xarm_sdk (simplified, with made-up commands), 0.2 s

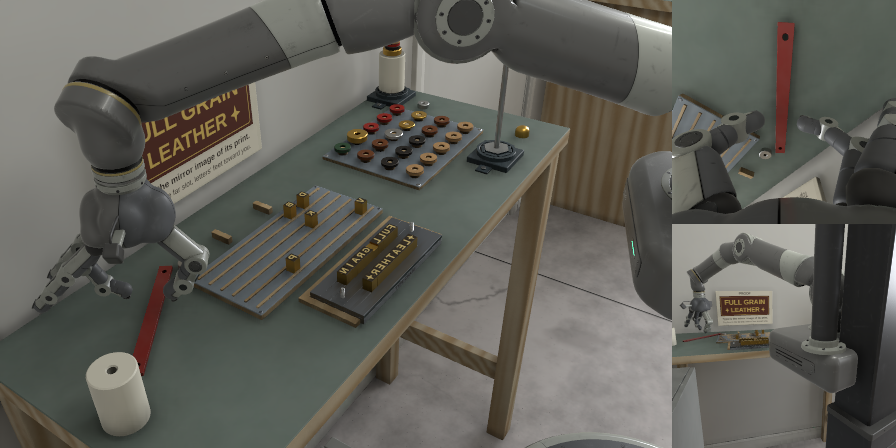R 777 232 44, 3 0 -100, 96 28 3, 41, tips 0 -37 162, 30 125 157, 0 27 160, -30 125 157. Base. Camera 333 833 631, 23 -79 -57, -97 -26 -3
arm.set_servo_cartesian([777.3, 232.3, 43.8, 178.4, 0.5, 106.5])
arm.set_gripper_position(226)
arm.move_thumb(0.0, -37.1, 162.0)
arm.move_index(30.3, 124.7, 156.9)
arm.move_middle(0.0, 26.8, 160.0)
arm.move_ring(-30.3, 124.8, 156.9)
base.move(0.0, 0.0, 0.0)

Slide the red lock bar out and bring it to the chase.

arm.set_servo_cartesian([777.4, 232.4, 40.6, 178.2, 0.5, 106.5])
arm.set_gripper_position(184)
arm.move_thumb(0.0, -30.9, 157.9)
arm.move_index(30.3, 124.4, 157.1)
arm.move_middle(0.0, 25.6, 159.7)
arm.move_ring(-30.3, 124.4, 157.2)
base.move(0.1, 0.0, 0.0)
